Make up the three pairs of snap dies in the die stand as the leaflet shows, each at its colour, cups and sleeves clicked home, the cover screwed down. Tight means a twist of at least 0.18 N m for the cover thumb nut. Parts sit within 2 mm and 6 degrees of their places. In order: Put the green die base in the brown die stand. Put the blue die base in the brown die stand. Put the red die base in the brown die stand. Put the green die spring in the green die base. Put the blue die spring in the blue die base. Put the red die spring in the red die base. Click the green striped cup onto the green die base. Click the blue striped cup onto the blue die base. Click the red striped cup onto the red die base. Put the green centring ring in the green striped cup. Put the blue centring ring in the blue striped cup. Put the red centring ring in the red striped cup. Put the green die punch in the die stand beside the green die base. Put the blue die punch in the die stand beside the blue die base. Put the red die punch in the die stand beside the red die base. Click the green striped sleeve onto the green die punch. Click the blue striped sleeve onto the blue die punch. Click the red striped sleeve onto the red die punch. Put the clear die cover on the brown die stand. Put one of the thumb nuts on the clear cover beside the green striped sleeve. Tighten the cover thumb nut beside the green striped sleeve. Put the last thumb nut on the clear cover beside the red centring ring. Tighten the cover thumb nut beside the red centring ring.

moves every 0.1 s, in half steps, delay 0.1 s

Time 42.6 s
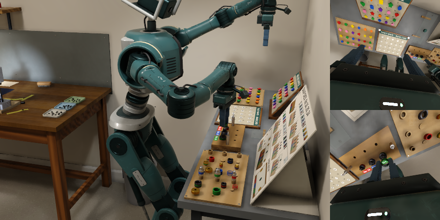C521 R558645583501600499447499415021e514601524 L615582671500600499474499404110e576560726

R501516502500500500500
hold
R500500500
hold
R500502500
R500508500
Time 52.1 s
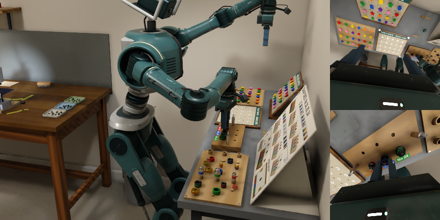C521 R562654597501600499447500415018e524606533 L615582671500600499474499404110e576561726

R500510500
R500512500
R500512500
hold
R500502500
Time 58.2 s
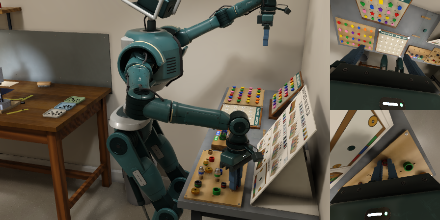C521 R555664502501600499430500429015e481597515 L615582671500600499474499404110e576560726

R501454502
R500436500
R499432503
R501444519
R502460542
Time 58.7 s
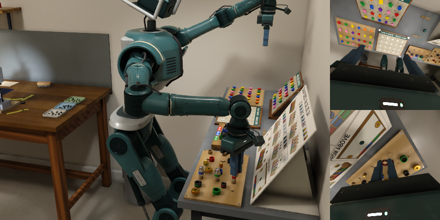C521 R555650502501600499430500429015e480595514 L615582671500600499474499404110e576560726

R506472573
R506478595e511492500
R507482605
R508484609
R508490609
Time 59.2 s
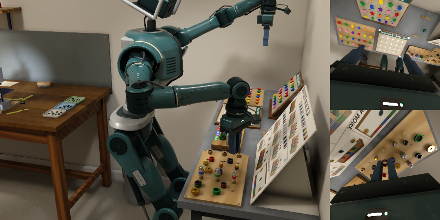C521 R557643522501600498430500429015e482593514 L615582671500600499474499404110e576560726

R508492609503500501500
R508492609
R508494609501500502500
R507496607
R507498607e567506522
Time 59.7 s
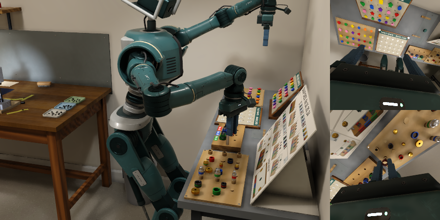C521 R560641555501600499430500429015e494596516 L615582671500600499474499404110e576560726

R506500610
R506500610
R508504609
R509506607
R507512607
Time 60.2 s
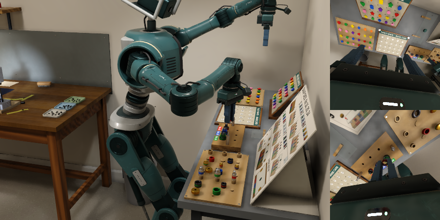C521 R563641585501600499430500429015e515599525 L615582671500600499474499404110e576560726

R506518604
R506524588500500500500
R505530571
R503532544
R501528517
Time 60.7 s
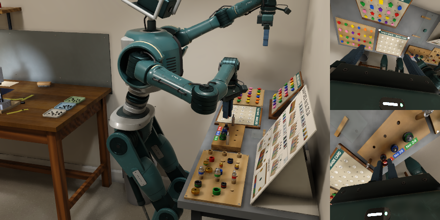C521 R565647608501600499430499429015e533603540 L615582671500600499474499404110e576560726

R500516504
hold
hold
hold
R500508500
R500518500
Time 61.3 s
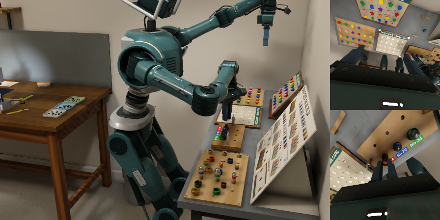C521 R565650610501600499430500429015e534605542 L615582671500600499474499404110e576560726

R500518500
R500512500
R500510500
R502508499
R502510499
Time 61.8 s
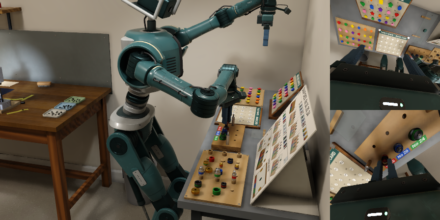C521 R565654610501600499430500429015e533607542 L615582671500600499474499404110e576560726

R500512500
R500512500
R500510500
R498508501
hold
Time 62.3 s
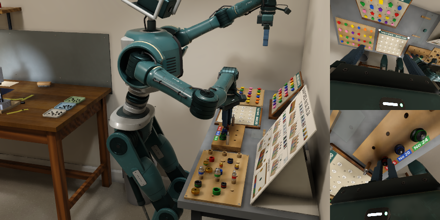C521 R566657609501600499430500429015e533608542 L615582671500600499474499404110e576560726

R500500500
hold
R500500500500500500515
R500500500500500500508
hold
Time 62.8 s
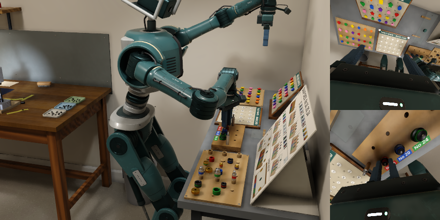C521 R565657610501600499430500429025e533609542 L615582671500600499474499404110e576560726

hold
hold
hold
R499478498
R497456493500500500504
R488446470
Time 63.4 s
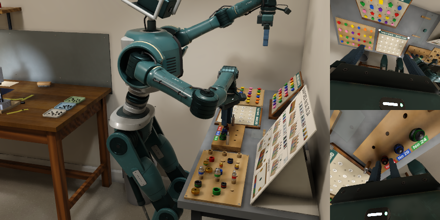C521 R565654609501600499430500429023e533608542 L615582671500600499474499404110e576560726

R479446444
R468460418
R463478405
R461494399
R461504399501498502500
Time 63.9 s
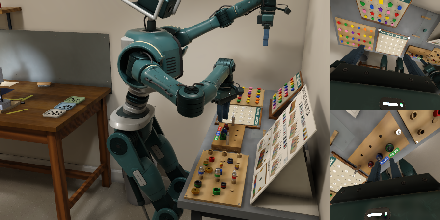C521 R557644590501600499430500429027e521601529 L615582671500600499474499404110e576560726

R461512399
R461516399
R461520399
R461524399
R463528400
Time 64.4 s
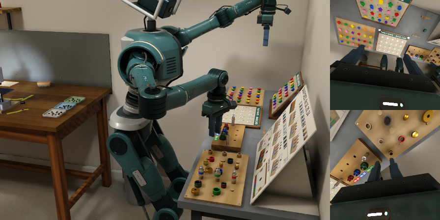C521 R546648563500600500431500428027e491597516 L615582671500600499474499404110e576560726

R465532404499500498500
R468534418
R473534433
R484532457
R493526479
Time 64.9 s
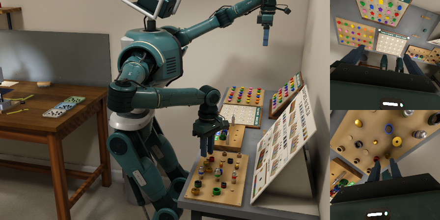C521 R537656541501600499431500428027e468592515 L615581671500600499474499404110e576560726

R497516493
hold
hold
hold
R501506502
R501512502
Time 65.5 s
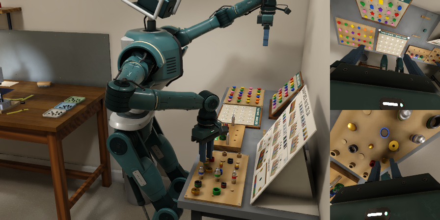C521 R536659539501600499431500428027e466591515 L615582671500600499474499404110e576560726

R500514500
R500512500
R500510500
R500506500
hold
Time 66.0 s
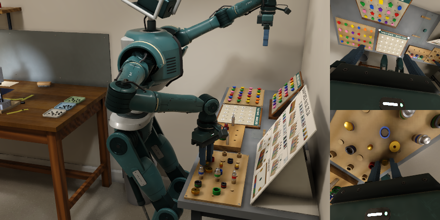C521 R536663540501600499431500428027e467592515 L615582671500600499474499404110e576560726

hold
R500500500500500500493
hold
hold
R500500500500500500493
hold
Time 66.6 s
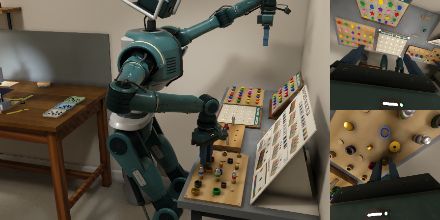C521 R536663540501600499431500428017e467592515 L615582671500600499474499404110e576560726

R500500500500500500493
hold
R500500500500500500493
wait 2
R500480500
R501458502
R502440506
R505434513
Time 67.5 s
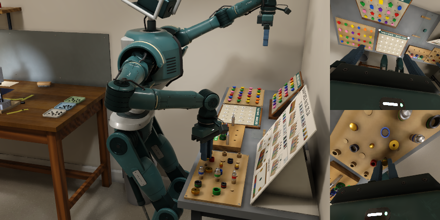C521 R536657540501600499431500428017e466591515 L615582671500600499474499404110e576560726

R517438536
R528452564
R537468580e584516500
R541482589
R541492594
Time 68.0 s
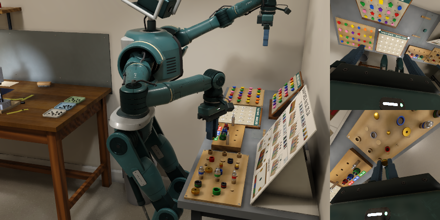C521 R544644554501600499431500428017e477593514 L615582671500600499474499404110e576560726

R541500594
R542506591
R541512589500500500500
R534520577
R524524559e559514532
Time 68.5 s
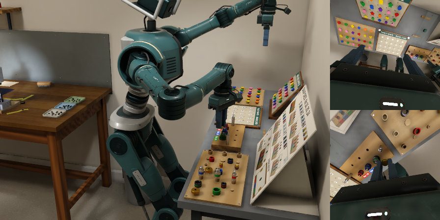C521 R555645579501600499431500428017e506600520 L615582671500600499474499404110e576560726

R514526535
R509522516
R502514506
hold
hold
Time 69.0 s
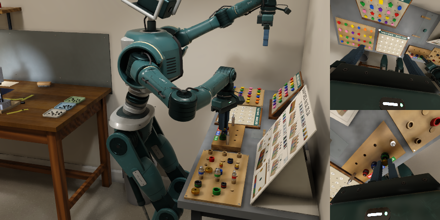C521 R558650586501600499430500428017e514603525 L615581671500600499474499404110e576560726

hold
R501508497
R501514497
R500514500
R500510500
R500508500
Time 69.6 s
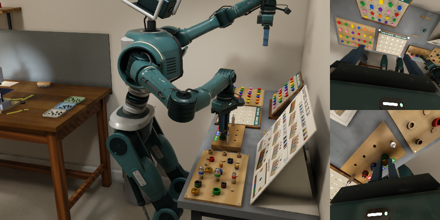C521 R558652585501600499430500428017e514604525 L615582671500600499474499404110e576560726

R500508500
R500512500
R500514500
R500510500
R500508500
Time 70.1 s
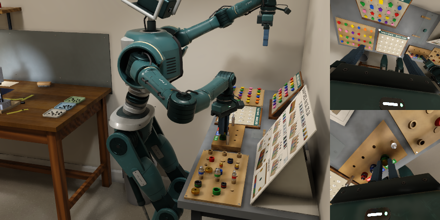C521 R558654585501600499431500428017e513605525 L615581671500600499474499404110e576560726

R500502500
R500496500
R500494500
hold
hold
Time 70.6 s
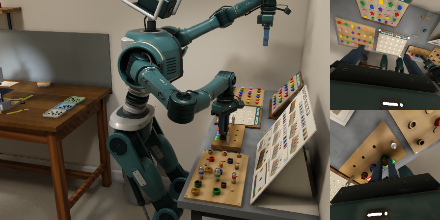C521 R558654585501600499430500428017e514605525 L615582671500600499474499404110e576560726

hold
R500502500
R500506500500500500515
R500506500501500502508
hold
hold
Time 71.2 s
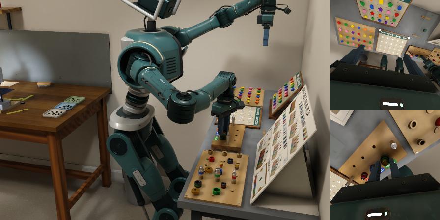C521 R558655585500600499431500428025e514605525 L615581671500600499474499404110e576560726

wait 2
R500478500
R499458498
R502448488
R504450472
R507466443
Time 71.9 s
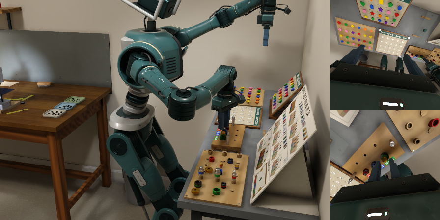C521 R558647584500600499431500428025e514602525 L615582671500600499474499404110e576560726

R508484415
R509502401
R510514399
R510522399499500498500
R510528399
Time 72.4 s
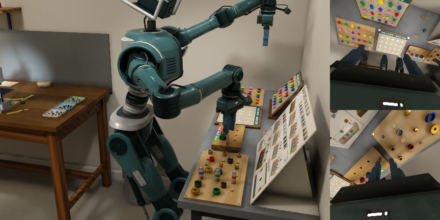C521 R560644563500600500431500428025e500598518 L615582671500600499474499404110e576560726

R509534401
R510540407498502501500
R509542421
R507540439
R504534462499500498500
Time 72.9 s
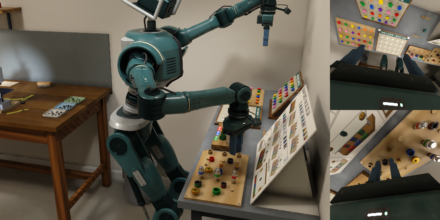C521 R562654537500600499430499429025e490598516 L615582671500600499474499404110e576560726

R499526483
R500514496
hold
hold
hold
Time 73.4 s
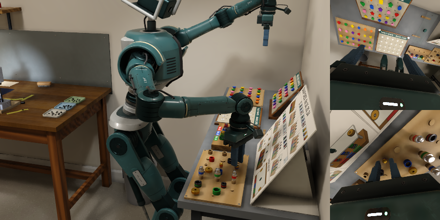C521 R562659532500600499430500428025e489600516 L615582671500600499474499404110e576560726

R500506500
R500512500
R500514500
R500514500
R500510500
R500506500
